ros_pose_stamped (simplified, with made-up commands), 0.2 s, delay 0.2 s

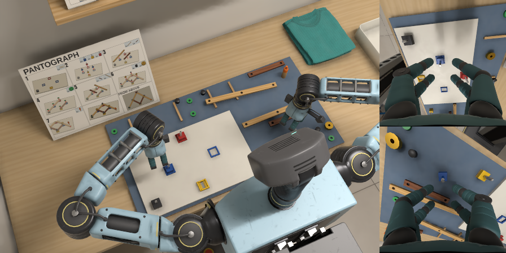R 340 -265 921, 0 0 -100, -46 89 0, 32, tips 19 -24 131, 19 24 131, -19 24 131, -19 -24 131. L 381 222 976, 0 -1 -100, 99 -10 0, 33, tips 19 25 131, 19 -25 131, -19 -24 131, -19 24 131. Base. Camera -139 309 2242, 41 -16 -90, -39 -92 -1
right_pose: {position: {x: 0.3396, y: -0.2653, z: 0.9210}, orientation: {x: -0.237, y: 0.972, z: -0.001, w: 0.001}}
right_gripper: {position: 0.0324}
right_thumb: {thumb_x: 0.0186, thumb_y: -0.0242, thumb_z: 0.1312}
right_index: {index_x: 0.0186, index_y: 0.0244, index_z: 0.1314}
right_middle: {middle_x: -0.0186, middle_y: 0.0244, middle_z: 0.1314}
right_ring: {ring_x: -0.0186, ring_y: -0.0244, ring_z: 0.1314}
left_pose: {position: {x: 0.3806, y: 0.2221, z: 0.9758}, orientation: {x: 0.742, y: 0.670, z: -0.004, w: 0.004}}
left_gripper: {position: 0.0330}
left_thumb: {thumb_x: 0.0186, thumb_y: 0.0245, thumb_z: 0.1306}
left_index: {index_x: 0.0186, index_y: -0.0247, index_z: 0.1310}
left_middle: {middle_x: -0.0186, middle_y: -0.0243, middle_z: 0.1313}
left_ring: {ring_x: -0.0186, ring_y: 0.0241, ring_z: 0.1311}
base: {forward: 0.0000, left: 0.0000, turn_left: 0.000}

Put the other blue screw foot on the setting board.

right_pose: {position: {x: 0.3341, y: -0.2661, z: 0.9071}, orientation: {x: -0.242, y: 0.970, z: 0.000, w: 0.000}}
right_gripper: {position: 0.0325}
right_thumb: {thumb_x: 0.0186, thumb_y: -0.0244, thumb_z: 0.1312}
right_index: {index_x: 0.0186, index_y: 0.0241, index_z: 0.1315}
right_middle: {middle_x: -0.0186, middle_y: 0.0241, middle_z: 0.1315}
right_ring: {ring_x: -0.0186, ring_y: -0.0241, ring_z: 0.1315}
left_pose: {position: {x: 0.3843, y: 0.2257, z: 0.9804}, orientation: {x: 0.708, y: 0.706, z: 0.001, w: -0.001}}
left_gripper: {position: 0.0328}
left_thumb: {thumb_x: 0.0186, thumb_y: 0.0244, thumb_z: 0.1306}
left_index: {index_x: 0.0186, index_y: -0.0244, index_z: 0.1310}
left_middle: {middle_x: -0.0186, middle_y: -0.0244, middle_z: 0.1312}
left_ring: {ring_x: -0.0186, ring_y: 0.0242, ring_z: 0.1310}
base: {forward: 0.0001, left: 0.0000, turn_left: 0.000}
